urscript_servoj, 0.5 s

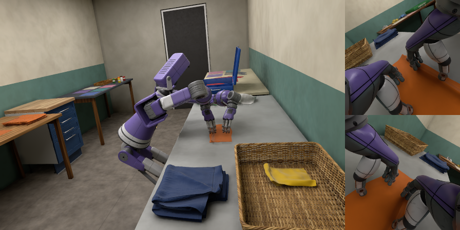R joints 149 11 -113 116 -86 102 -3, 445 -58 26, 12 1 -99, 23 -97 2, 60, tips 15 10 124, 21 84 125, 4 84 125, -13 85 122. L joints 112 14 -66 72 103 -83 -48, 529 -58 25, -12 0 -99, 24 97 -2, 60, tips 15 -9 124, 21 -84 125, 4 -84 125, -12 -85 121. Torso joints 255. Base. Camera 561 -1602 608, -23 93 -28, 97 20 -12
servoj([2.6044, 0.1927, -1.9709, 2.0194, -1.4984, 1.7854, -0.0449]) # right
rq_move(97) # right
set_thumb([0.015, 0.010, 0.124]) # right
set_index([0.021, 0.084, 0.125]) # right
set_middle([0.004, 0.084, 0.125]) # right
set_ring([-0.013, 0.085, 0.122]) # right
servoj([1.9557, 0.2522, -1.1601, 1.2563, 1.8018, -1.4528, -0.8297]) # left
rq_move(96) # left
set_thumb([0.015, -0.009, 0.124]) # left
set_index([0.021, -0.084, 0.125]) # left
set_middle([0.004, -0.084, 0.125]) # left
set_ring([-0.012, -0.085, 0.121]) # left
set_torso([0.255])
set_base([0.000, 0.000, 0.0000])

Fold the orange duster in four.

servoj([2.5933, 0.1894, -1.9795, 2.0146, -1.5107, 1.7796, -0.0427]) # right
rq_move(96) # right
set_thumb([0.015, 0.009, 0.124]) # right
servoj([1.9404, 0.2558, -1.1632, 1.2624, 1.7931, -1.4430, -0.8348]) # left
rq_move(95) # left
set_middle([0.004, -0.085, 0.125]) # left
